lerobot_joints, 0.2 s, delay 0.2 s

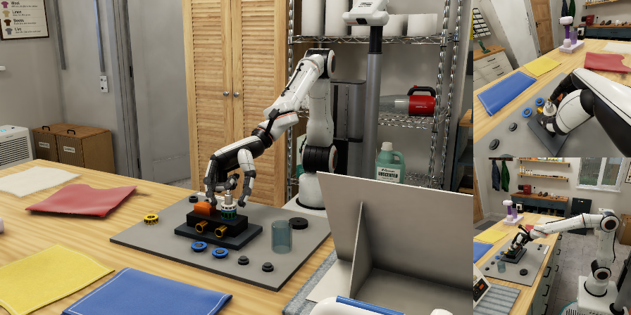R joints -4 0 111 -61 37 112, 714 -19 115, 60 25 -76, 38 -92 0, 31, tips 22 30 177, 22 103 178, 9 61 105, -14 58 93, -31 56 84. Torso joints 376. Base. Camera 1719 571 578, -84 -47 -29, -48 88 -2
{"j1.pos": -4.4, "j2.pos": -0.3, "j3.pos": 111.0, "j4.pos": -60.6, "j5.pos": 36.9, "j6.pos": 112.1, "grip.pos": 23, "thumb_x.pos": 21.6, "thumb_y.pos": 30.0, "thumb_z.pos": 176.8, "index_x.pos": 21.6, "index_y.pos": 103.2, "index_z.pos": 177.9, "middle_x.pos": 8.7, "middle_y.pos": 61.4, "middle_z.pos": 104.7, "ring_x.pos": -13.8, "ring_y.pos": 57.7, "ring_z.pos": 93.0, "little_x.pos": -30.6, "little_y.pos": 56.0, "little_z.pos": 83.6, "t1.pos": 376.1, "forward.pos": 0.0, "left.pos": 0.0, "turn_left.pos": 0.0}

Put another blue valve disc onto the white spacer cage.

{"j1.pos": -4.6, "j2.pos": 5.7, "j3.pos": 99.6, "j4.pos": -53.4, "j5.pos": 45.8, "j6.pos": 94.4, "grip.pos": 23, "thumb_x.pos": 21.6, "thumb_y.pos": 29.7, "thumb_z.pos": 176.1, "index_x.pos": 21.5, "index_y.pos": 102.4, "index_z.pos": 177.9, "middle_x.pos": 8.6, "middle_y.pos": 62.0, "middle_z.pos": 105.3, "ring_x.pos": -13.8, "ring_y.pos": 57.3, "ring_z.pos": 93.5, "little_x.pos": -30.4, "little_y.pos": 55.7, "little_z.pos": 84.0, "t1.pos": 376.2, "forward.pos": 0.0, "left.pos": 0.0, "turn_left.pos": 0.0}
